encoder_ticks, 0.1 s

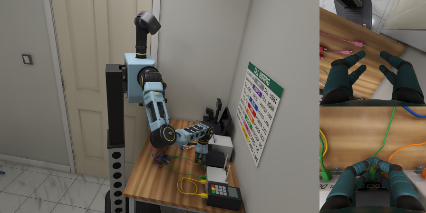R joints -2 50 -24 109 44 -83 -38, 358 -305 48, 0 0 -100, 38 92 0, 0, tips 19 -3 130, 19 6 132, -19 11 130, -19 -12 130. L joints -31 31 -9 139 21 -100 -61, 241 235 99, 1 0 -100, 0 100 0, 31, tips 18 23 131, 19 -24 131, -19 -23 131, -19 23 131. Torso joints 869. Base. Camera -114 -1136 798, 22 88 -41, 97 -22 6
2031,2618,1774,3283,2553,1098,1618,0,19,-3,130,19,6,132,-19,11,130,-19,-12,130,1695,2395,1945,3633,2283,906,1352,31,18,23,131,19,-24,131,-19,-23,131,-19,23,131,869,0,0,2048

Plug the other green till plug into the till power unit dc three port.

2029,2615,1779,3280,2547,1102,1614,0,18,24,111,19,-37,95,-19,-26,102,-19,25,103,1699,2380,1941,3629,2271,902,1377,23,18,17,131,19,-19,131,-19,-18,131,-19,18,131,870,0,0,2048
